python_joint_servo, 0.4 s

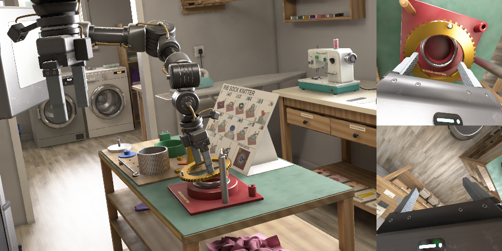R joints -15 128 14 116 -68 30 131, 398 -495 425, 0 0 -100, 0 100 0, 110. L joints 85 13 -115 85 -65 -14 5, 561 144 104, 17 7 -98, 39 -92 0, 98. Torso joints 914. Base. Camera 676 -1294 557, -10 97 -22, 99 8 -10
right.servo_j([-0.268, 2.234, 0.240, 2.017, -1.186, 0.526, 2.294])
right.gripper.move(0.110)
left.servo_j([1.478, 0.233, -2.006, 1.491, -1.127, -0.241, 0.092])
left.gripper.move(0.098)
torso.move(0.914)
base.move(0.000, 0.000, 0.000)

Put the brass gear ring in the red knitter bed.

right.servo_j([-0.264, 2.230, 0.236, 2.017, -1.187, 0.525, 2.291])
left.servo_j([1.469, 0.231, -2.007, 1.484, -1.118, -0.250, 0.087])
left.gripper.move(0.110)
